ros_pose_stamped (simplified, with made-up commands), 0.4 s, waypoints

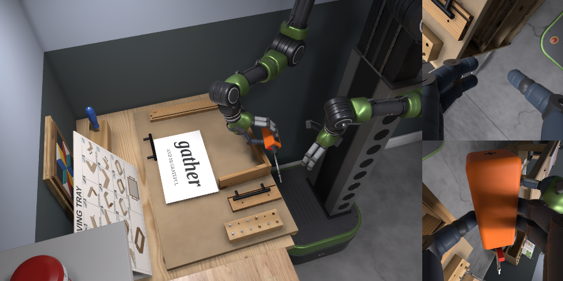R 347 95 1018, -77 37 -52, -53 10 84, 35, tips 0 -23 142, 12 29 147, -12 29 147. L 231 203 970, 42 14 -90, -76 -48 -43, 34, tips 0 26 145, 12 -25 147, -12 -25 147. Base. Camera 734 798 1951, -16 -62 -77, -96 28 -3
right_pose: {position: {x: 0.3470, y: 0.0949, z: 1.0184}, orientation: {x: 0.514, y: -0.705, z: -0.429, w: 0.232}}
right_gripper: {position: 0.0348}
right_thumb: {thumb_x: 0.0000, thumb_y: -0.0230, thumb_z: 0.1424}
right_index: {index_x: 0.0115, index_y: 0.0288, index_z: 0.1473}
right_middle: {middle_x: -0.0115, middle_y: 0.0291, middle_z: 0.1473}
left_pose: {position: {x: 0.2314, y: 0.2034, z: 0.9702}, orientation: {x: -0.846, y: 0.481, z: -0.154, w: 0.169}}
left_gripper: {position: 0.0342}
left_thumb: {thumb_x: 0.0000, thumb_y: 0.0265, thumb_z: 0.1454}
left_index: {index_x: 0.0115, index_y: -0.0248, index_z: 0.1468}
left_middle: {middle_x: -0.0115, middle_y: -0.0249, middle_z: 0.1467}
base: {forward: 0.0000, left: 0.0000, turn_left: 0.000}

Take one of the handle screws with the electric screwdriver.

right_pose: {position: {x: 0.3768, y: -0.0127, z: 1.0050}, orientation: {x: 0.669, y: -0.681, z: -0.273, w: 0.122}}
right_gripper: {position: 0.0202}
right_thumb: {thumb_x: 0.0000, thumb_y: 0.0111, thumb_z: 0.1243}
right_index: {index_x: 0.0115, index_y: -0.0041, index_z: 0.1347}
right_middle: {middle_x: -0.0115, middle_y: -0.0023, middle_z: 0.1361}
left_pose: {position: {x: 0.2945, y: 0.1849, z: 0.9702}, orientation: {x: -0.951, y: 0.270, z: -0.098, w: 0.112}}
left_gripper: {position: 0.0337}
left_thumb: {thumb_x: 0.0000, thumb_y: 0.0258, thumb_z: 0.1448}
left_index: {index_x: 0.0115, index_y: -0.0247, index_z: 0.1468}
left_middle: {middle_x: -0.0115, middle_y: -0.0254, middle_z: 0.1459}
base: {forward: 0.0002, left: 0.0000, turn_left: 0.000}
